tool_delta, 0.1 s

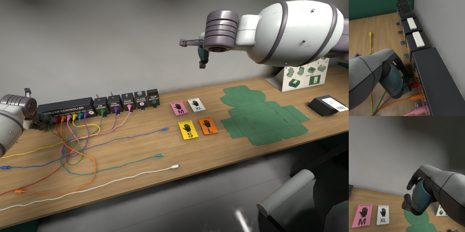R 125 286 603, 4 94 34, 12 -35 93, 6, tips 24 40 133, 26 78 136, 9 54 93. L -717 620 513, 20 86 46, 87 -37 31, 0, tips 24 -43 133, 27 -71 136, 9 -56 78. Base. Head -27 47. Camera 655, 0 73 68, 100 0 0

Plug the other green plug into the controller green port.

R500500500500500500499t499500500i500500500m500500500 L501500500t502488495i502512494m500501500 B500500500
